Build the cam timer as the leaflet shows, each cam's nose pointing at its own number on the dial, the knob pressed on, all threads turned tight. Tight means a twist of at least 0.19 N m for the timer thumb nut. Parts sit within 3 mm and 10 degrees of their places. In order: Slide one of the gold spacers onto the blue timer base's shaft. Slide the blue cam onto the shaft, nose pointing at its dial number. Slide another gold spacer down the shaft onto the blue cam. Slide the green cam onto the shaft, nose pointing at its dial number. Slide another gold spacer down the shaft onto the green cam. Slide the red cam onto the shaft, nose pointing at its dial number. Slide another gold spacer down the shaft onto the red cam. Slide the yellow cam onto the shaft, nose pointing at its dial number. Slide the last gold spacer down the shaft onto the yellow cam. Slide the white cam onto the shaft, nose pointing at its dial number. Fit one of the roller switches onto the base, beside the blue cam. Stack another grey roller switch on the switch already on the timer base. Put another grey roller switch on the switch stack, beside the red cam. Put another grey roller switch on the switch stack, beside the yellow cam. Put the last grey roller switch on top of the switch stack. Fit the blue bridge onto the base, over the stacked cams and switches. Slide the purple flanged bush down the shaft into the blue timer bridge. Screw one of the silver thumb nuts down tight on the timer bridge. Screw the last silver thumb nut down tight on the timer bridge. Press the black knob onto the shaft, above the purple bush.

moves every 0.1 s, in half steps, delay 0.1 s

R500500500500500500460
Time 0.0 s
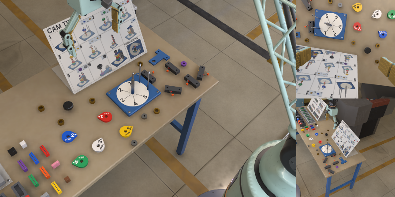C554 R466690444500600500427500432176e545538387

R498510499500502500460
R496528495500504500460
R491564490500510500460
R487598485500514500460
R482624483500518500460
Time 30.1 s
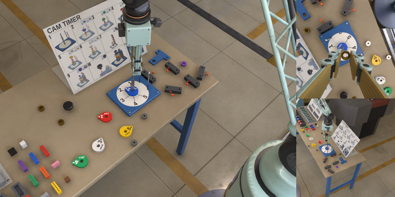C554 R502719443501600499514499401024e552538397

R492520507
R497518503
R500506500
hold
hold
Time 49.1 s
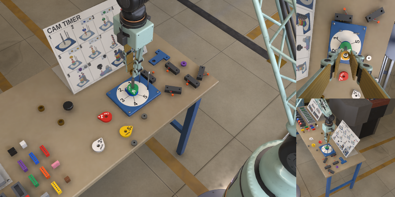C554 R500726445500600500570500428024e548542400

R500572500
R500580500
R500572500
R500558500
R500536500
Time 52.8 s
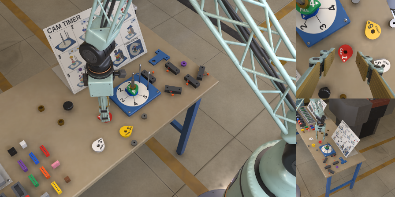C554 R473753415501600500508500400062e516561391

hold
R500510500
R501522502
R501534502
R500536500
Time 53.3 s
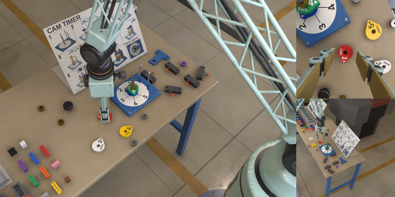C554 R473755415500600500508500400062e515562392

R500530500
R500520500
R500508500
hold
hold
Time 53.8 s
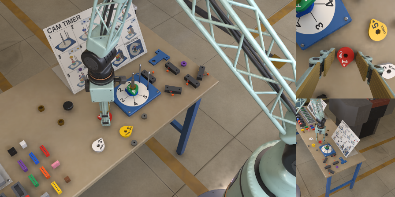C554 R473761415500600500508500400062e511567394

R502500499500500500474
R500500500
hold
hold
hold
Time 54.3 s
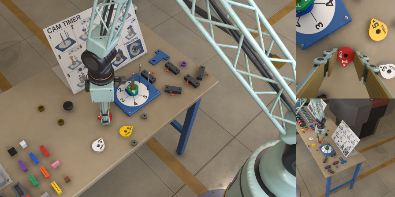C554 R473761415500600500508500400047e511567394

hold
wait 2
R500480500
R503458503500504500500
R512426513500518500500
R523406526500536500500
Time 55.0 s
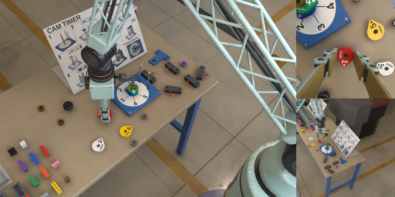C554 R474755415500600500506500400046e513564393

R538396543498558499500
R548402554498572499500
R552416561499580496500
R554424561499582496500
R552434561501582496500
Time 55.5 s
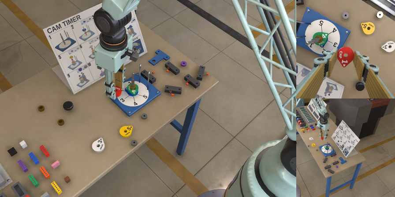C554 R485731428499600500449499414046e534547393

R554442561501580498500
R548452554501574498500
R542466548501564498500
R533488540501552496500
R526508532501540496500
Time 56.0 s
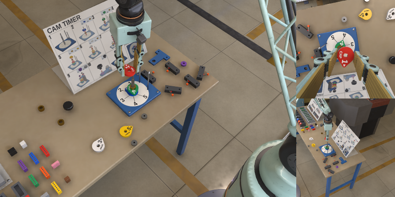C554 R497718442499600500407499464046e550538395

R514522519501524498500
R506526506
R502518499
R500506500
hold
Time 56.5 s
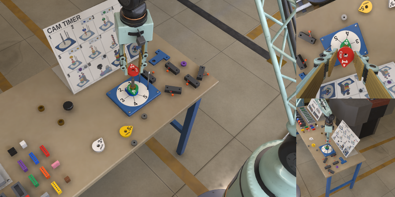C554 R500722445500600500402500478046e549541399

hold
R500508500
R500516500
R500526500
R502534499
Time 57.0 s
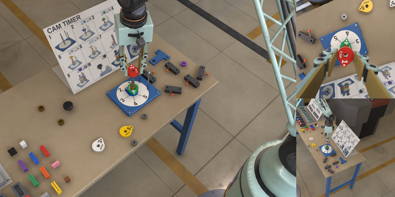C554 R500724445500600500402500478046e548541400

R500556500
R500576500
R500578500
R500564500
R500542500
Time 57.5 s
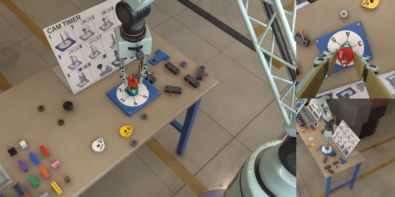C554 R500741445501600500402501478046e540551408

R500526500
hold
R500502500
hold
hold
R500500500
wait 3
R500500500500500500511
hold
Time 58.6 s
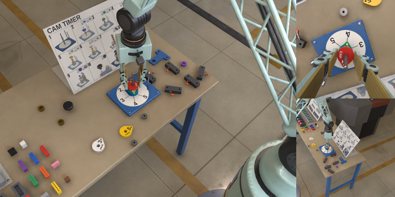C554 R500746445500600500402500478046e537554411

hold
hold
hold
hold
R500482500
R500456500
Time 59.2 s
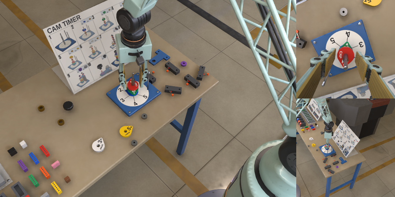C554 R500745445500600500402500478058e537554411

R499416498
R497390497
R485386492499504498500
R470404484498506499482
R443446471498510499500
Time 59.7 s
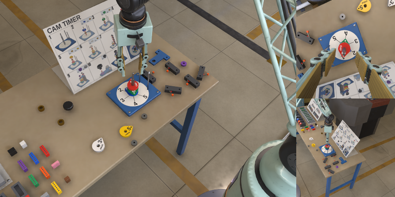C554 R498721444499600501402500480058e548541399

R421486460498512499500
R398528448499516498500
R388552442500518500500
R383560438499518502500
R383562438499518502500
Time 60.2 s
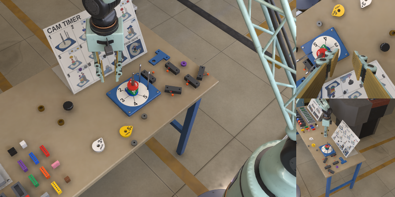C554 R475723432501600501400501493040e537544391

R383562438499520502500
R383562438499520504500
R384562437500518506500
R389560438500518506500
R403554448500516506500
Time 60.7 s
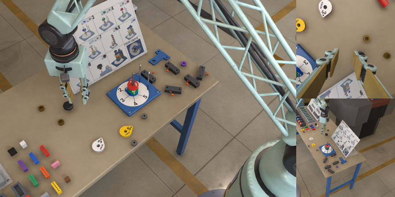C554 R445739416502600501401502510040e512561385

R421548460500512506500
R444540469498508507500
R461536476497506505500
R480534489
R491530497
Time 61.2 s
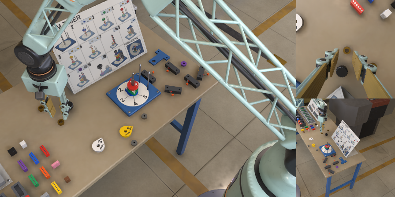C554 R428750407502600500402502519040e498574380

R500518500
hold
R500500500
R500500500501500502500
hold
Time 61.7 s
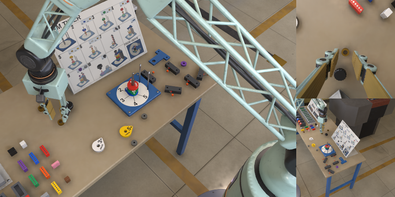C554 R428753407500600500402500519040e497576381

hold
R500510500
R502522499
R502534499
R500536500
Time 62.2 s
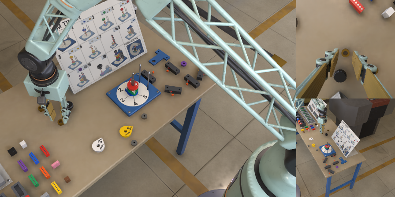C554 R428756407500600500402500519040e496577381

R500530500
R500522500
hold
R500502500
hold
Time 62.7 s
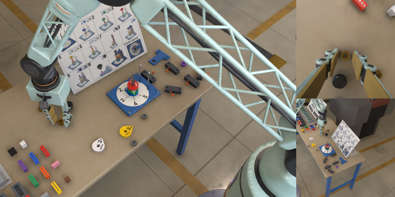C554 R428762407500600500402500519040e493582383

R500500500500500500474
hold
hold
hold
hold
hold
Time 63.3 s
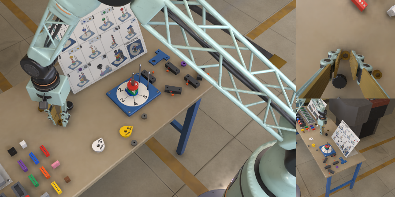C554 R428762407500600500402500519025e493582383

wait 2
R500486500
R505470503
R527450515
R552442528
R577438541
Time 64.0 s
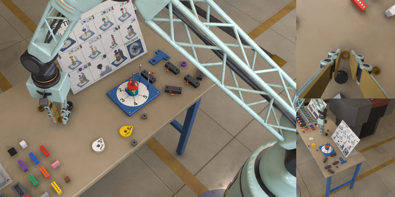C554 R430756408500600500402500519025e497577382

R594442548499502498500
R604448554
R605448556499502496500
R605448556498502494500
R604448554
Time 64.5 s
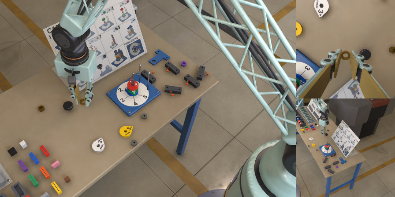C554 R454741421497600500402497520025e516559389

R604448554
R604448554501502496500
R602448554
R600452553
R587460546
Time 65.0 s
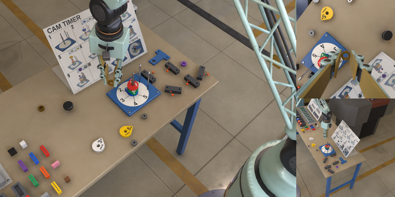C554 R482727435497600500402497522025e538545395

R571470539500502494500
R552484528
R538496522
R520508511
R507516504
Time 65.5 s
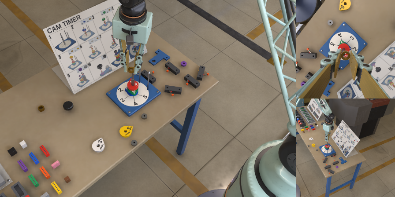C554 R499720444499600499403499523025e550540398

R500514500
hold
hold
hold
R501512502
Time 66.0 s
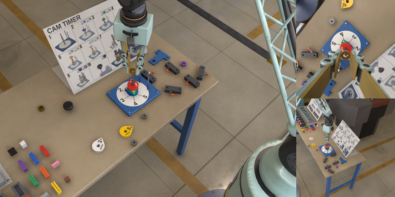C554 R500723445500600500403500522025e549541399

R501526502
R500550500
R501568498
R500576500
R500570500
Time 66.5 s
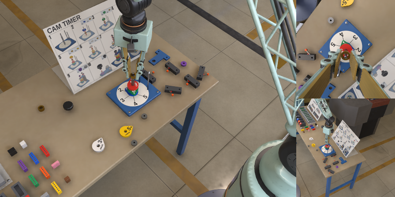C554 R500732445501600499403501522025e544546404

R500548500
R500528500
hold
R500502500
hold
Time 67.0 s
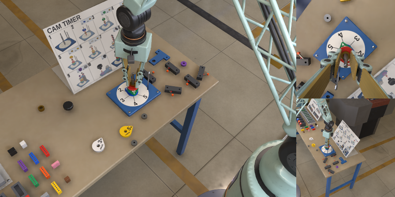C554 R500743445500600500403500522025e538553410

hold
R500502500500500500511
hold
hold
hold
hold
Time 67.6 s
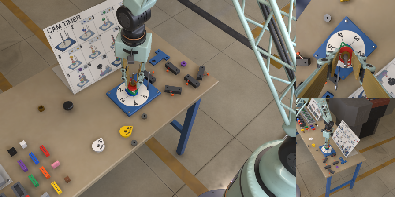C554 R500744445500600500403500522036e538553410

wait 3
R500482500
R500464500
R500442500
R499434498
R498444488
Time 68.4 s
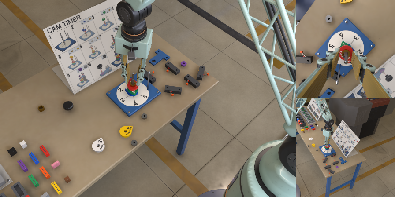C554 R500737445500600500403500522036e542549406

R495468470
R490502440499502498500
R487524410500504500526
R487542391500504500500
R486550385498504501500
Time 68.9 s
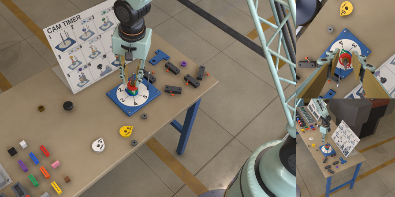C554 R498731433500600501403500524036e543543397

R486552385498504499500
R485550391498504501500
R489544411496504501500
R494538433
R494532454
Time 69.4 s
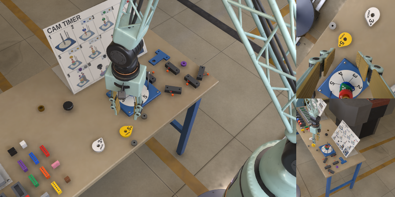C554 R495744405500600502404500528062e528548385

R496530466
R499530482
R501526496498502501500
R501516502
hold
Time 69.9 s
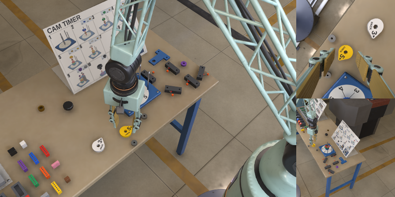C554 R494752398500600501404500529062e520553384

hold
hold
R500510500
R500520500
R500532500
